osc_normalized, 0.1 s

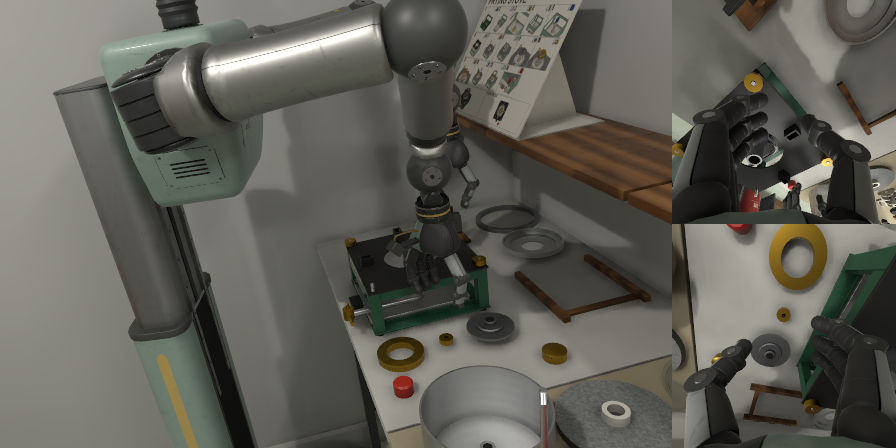R 426 -78 925, -1 1 -100, -54 84 2, 67, tips 0 -47 145, 23 38 147, 0 39 147, -23 40 147. L 501 202 982, 1 0 -100, 85 -53 0, 37, tips 0 28 145, 23 -26 147, 0 -26 146, -23 -26 146. Base. Camera 339 -950 1448, -9 92 -38, 99 2 -17

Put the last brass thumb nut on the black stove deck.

[0.003, -0.003, -0.140, -0.008, 0.003, -0.175, 0.20, 0.000, 0.018, 0.000, 0.000, -0.014, 0.000, 0.000, -0.021, 0.000, 0.000, -0.026, 0.000, 0.000, 0.000, 0.000, 0.000, 0.000, 0.000, 0.41, 0.000, 0.000, 0.000, 0.000, 0.000, 0.000, 0.000, 0.000, 0.000, 0.000, 0.000, 0.000, 0.000, 0.000, 0.000]
